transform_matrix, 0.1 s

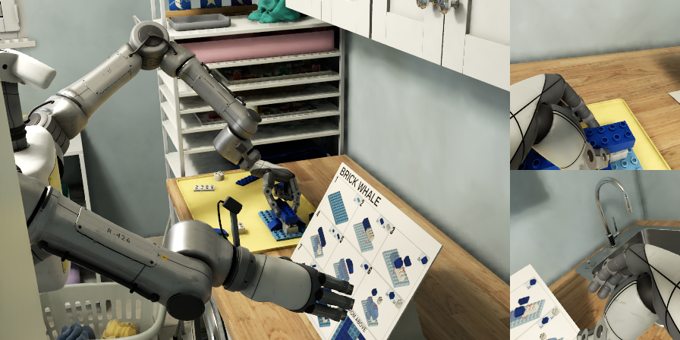R 537 -513 244, 67 47 -57, 57 -82 0, 49, tips 13 18 134, 25 83 135, 7 84 136, -11 84 131. L 677 165 62, 1 -58 -82, -100 -1 0, 14, tips 15 -30 134, 17 -72 135, 7 -48 68, -12 -47 60. Base. Camera 220 -1362 796, 22 90 -36, 97 -25 -4
right matrix: 0.466 0.574 0.673 0.537 0.330 -0.819 0.470 -0.513 0.821 0.003 -0.571 0.244; gripper: 0.049; thumb: 0.013 0.018 0.134; index: 0.025 0.083 0.135; middle: 0.007 0.084 0.136; ring: -0.011 0.084 0.131
left matrix: 0.008 -1.000 0.007 0.677 -0.817 -0.011 -0.576 0.165 0.576 -0.001 -0.817 0.062; gripper: 0.014; thumb: 0.015 -0.030 0.134; index: 0.017 -0.072 0.135; middle: 0.007 -0.048 0.068; ring: -0.012 -0.047 0.060
base: 0.000 0.000 0.000

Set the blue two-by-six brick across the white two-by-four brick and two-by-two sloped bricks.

right matrix: 0.466 0.575 0.673 0.537 0.331 -0.818 0.470 -0.514 0.821 0.004 -0.571 0.244; middle: 0.007 0.084 0.135; ring: -0.011 0.085 0.131
left matrix: 0.016 -1.000 0.011 0.676 -0.818 -0.020 -0.575 0.165 0.575 0.000 -0.818 0.060; gripper: 0.000; thumb: 0.016 -0.047 0.130; index: 0.018 -0.056 0.130
